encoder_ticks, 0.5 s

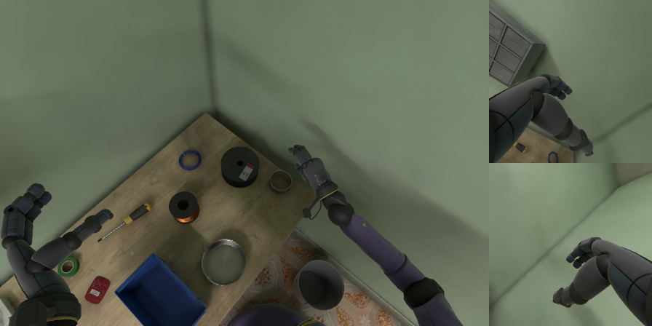R joints 46 17 -48 85 -37 -19 69, 662 -43 291, 83 32 -47, 39 27 88, 55, tips 17 5 106, 26 75 107, 7 75 107. L joints 29 113 22 130 70 -69 151, 408 380 674, 91 -37 -19, -37 -93 6, 83, tips 17 11 104, 26 -92 107, 7 -92 107. Torso joints 403. Camera 270 166 1049, 45 -6 -89, -7 -100 3
2575,2245,1505,3017,1628,1828,2834,55,17,5,106,26,75,107,7,75,107,2378,3332,2298,3526,2839,1263,3768,83,17,11,104,26,-92,107,7,-92,107,403

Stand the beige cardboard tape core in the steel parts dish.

2546,2199,1499,2918,1879,1624,3099,55,17,4,106,26,75,107,7,75,107,2378,3331,2298,3526,2839,1263,3768,83,17,11,104,26,-92,107,7,-92,107,403
